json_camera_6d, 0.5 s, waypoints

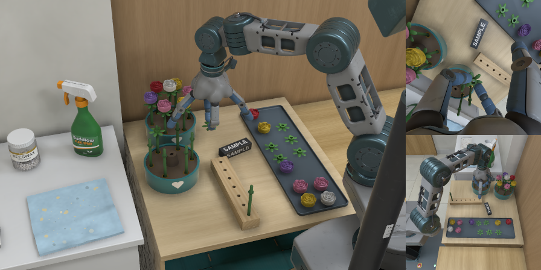R 20 -37 1444, -2 77 64, 17 63 -76, 14, tips 0 -17 156, 107 0 151, 0 16 156, -107 0 151. Base. Camera 1059, 2 -78 -63
{"arm": {"position": [0.020, -0.037, 1.444], "rotation": [0.985, -0.096, 0.143, 0.171, 0.629, -0.759], "gripper": 0.014, "thumb": [0.000, -0.017, 0.156], "index": [0.107, 0.000, 0.151], "middle": [0.000, 0.016, 0.156], "ring": [-0.107, 0.000, 0.151]}, "base": [0.000, 0.000, 0.000]}

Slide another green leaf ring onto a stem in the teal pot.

{"arm": {"position": [-0.075, -0.002, 1.381], "rotation": [0.969, -0.145, 0.202, 0.248, 0.616, -0.748], "gripper": 0.000, "thumb": [0.000, -0.015, 0.155], "index": [0.107, 0.000, 0.151], "middle": [0.000, 0.013, 0.154], "ring": [-0.107, 0.000, 0.151]}, "base": [0.000, 0.000, 0.000]}
